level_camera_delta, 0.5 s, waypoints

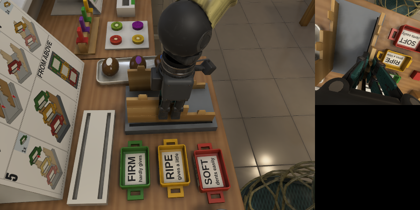R 35 473 319, -5 100 -1, 6 -1 -100, 8. Base. Camera 1339, 1 82 58, 100 -2 0

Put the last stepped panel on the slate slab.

R500508502499499500492 B500500500
